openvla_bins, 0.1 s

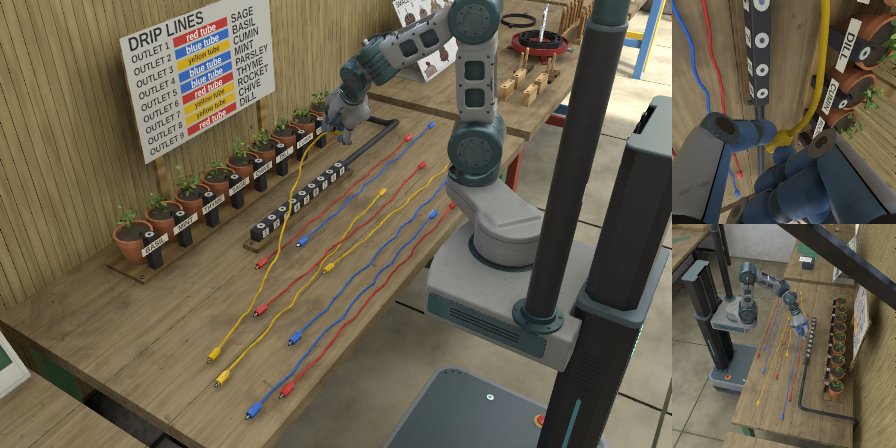R 11 -242 1612, -16 34 93, -15 -94 32, 4, tips 0 -23 159, -18 0 123, 0 0 148, 22 0 95. Base. Camera 916, -1 -82 -58

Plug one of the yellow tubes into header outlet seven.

126 128 128 126 123 149 0 128 128 128 128 128 128 128 128 128 128 128 128 128 128 128
